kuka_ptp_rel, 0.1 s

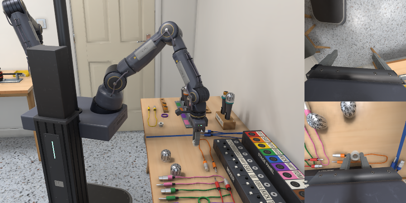R joints 72 31 -40 100 38 41 -59, -18 -615 93, 0 0 -100, 94 33 0, 29. L joints 24 3 -5 105 -19 63 -22, 337 427 288, 0 0 -100, 0 100 0, 110. Torso joints 536. Base. Camera -1109 -692 734, 89 23 -38, 25 -97 0

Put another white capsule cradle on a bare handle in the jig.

R: PTP_REL {A1 -4.89, A2 -1.62, A3 -1.71, A4 1.41, A5 -2.11, A6 -0.28, A7 4.22}
R: GRIP(17.4)
